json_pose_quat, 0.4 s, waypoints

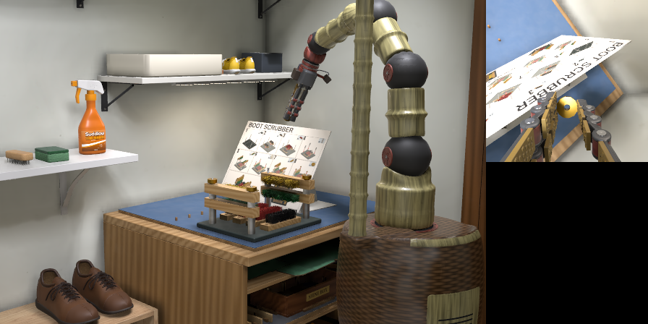R 728 1 319, 33 24 -91, 93 -22 28, 27. Base. Camera -1406 1107 541, 91 -39 -17, -40 -92 1
{"arm": {"position": [0.728, 0.001, 0.319], "rotation": [0.013, 0.754, 0.623, 0.208], "gripper": 0.027}, "base": [0.000, 0.000, 0.000]}

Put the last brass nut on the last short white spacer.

{"arm": {"position": [0.656, 0.064, 0.322], "rotation": [-0.006, 0.651, 0.746, 0.143], "gripper": 0.019}}
